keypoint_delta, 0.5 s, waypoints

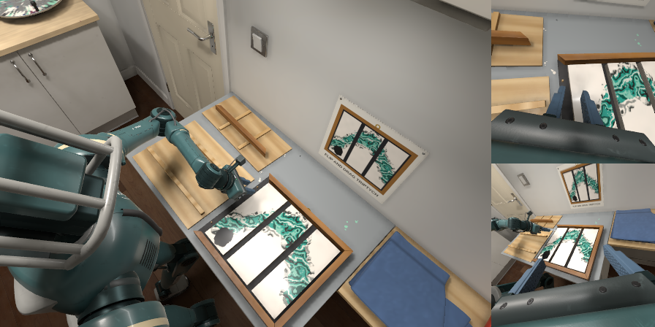R 74 652 -13, 24 48 84, 94 12 -33, 110. L 7 865 479, 58 78 24, 39 -1 -92, 30. Base. Camera 958, 0 83 56, 100 1 0

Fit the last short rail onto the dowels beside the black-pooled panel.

R500500500 L545502601449500603396499553 B500500500
